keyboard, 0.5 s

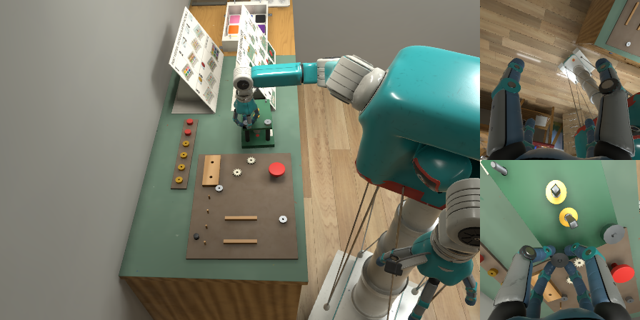R -36 1047 1045, 1 100 1, 29 1 -96, 24, tips 0 -19 123, 18 0 124, 0 19 123, -19 0 123. L 276 658 264, 0 100 0, -88 0 48, 126, tips 0 73 123, 73 0 123, 0 -73 123, -73 0 123. Base. Camera 1165, -4 77 64, 100 6 0

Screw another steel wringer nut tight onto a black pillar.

R> a1 r1 s1 e45 j1 x19 thumb 0 12 -6 index -15 0 -9 middle 0 -16 -9 ring 15 0 -9
